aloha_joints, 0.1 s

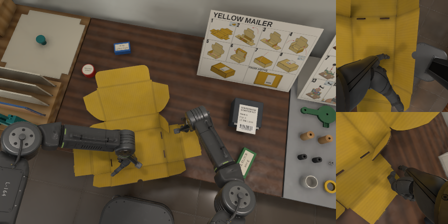R joints 66 27 -86 60 75 -69 8, 561 -187 813, -49 -24 -84, 75 37 -55, 0, tips 36 68 75, 22 121 81, 5 30 61, -7 28 55, -17 29 51. L joints 84 16 -118 92 97 -70 50, 364 49 841, -74 33 -59, -54 24 80, 72, tips 4 14 100, 29 -110 91, 4 -30 61, -8 -28 54, -17 -29 51. Torso joints 758. Base. Camera 342 -141 1830, 28 6 -96, 20 -98 0
[1.464, 0.277, -2.065, 1.602, 1.685, -1.228, 0.865, 0.89, 0.004, 0.014, 0.100, 0.029, -0.110, 0.091, 0.004, -0.030, 0.061, -0.008, -0.028, 0.054, -0.017, -0.029, 0.051, 1.160, 0.478, -1.507, 1.053, 1.302, -1.212, 0.147, 0.00, 0.036, 0.068, 0.075, 0.022, 0.121, 0.081, 0.005, 0.030, 0.061, -0.007, 0.028, 0.055, -0.017, 0.029, 0.051, 0.758, 0.000, 0.000, 0.000]

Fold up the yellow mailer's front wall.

[1.450, 0.261, -2.066, 1.568, 1.712, -1.255, 0.833, 0.96, 0.004, 0.015, 0.100, 0.018, -0.123, 0.077, 0.004, -0.030, 0.062, -0.008, -0.028, 0.055, -0.016, -0.029, 0.051, 1.155, 0.473, -1.508, 1.046, 1.296, -1.205, 0.145, 0.00, 0.036, 0.068, 0.075, 0.022, 0.120, 0.081, 0.005, 0.029, 0.061, -0.007, 0.028, 0.055, -0.016, 0.028, 0.051, 0.758, 0.000, 0.000, 0.000]
